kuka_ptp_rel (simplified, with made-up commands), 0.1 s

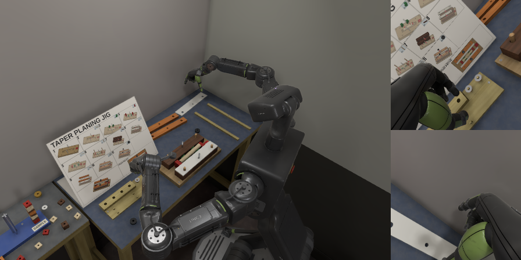R joints 103 59 -111 63 93 -48 13, 615 -492 138, 0 0 -100, 99 -13 0, 72, tips 15 -12 123, 15 106 124, 6 44 75, -10 40 66, -22 39 59. L joints 86 63 -84 119 72 -60 30, 470 198 138, 0 0 -100, -87 50 0, 17, tips 15 -25 124, 15 -68 125, 6 -44 75, -10 -40 66, -22 -39 60. Torso joints 428. Base. Camera -57 859 1204, 31 -66 -68, -87 -48 7

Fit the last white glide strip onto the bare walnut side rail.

R: PTP_REL {A1 -0.71, A2 -0.32, A3 0.12, A4 -0.62, A5 0.27, A6 0.25, A7 -0.34}
R: GRIP(55.3)
R: SET_thumb({thumb_x 0.0, thumb_y 6.0, thumb_z 0.4})
R: SET_index({index_x 0.1, index_y -6.3, index_z 0.3})
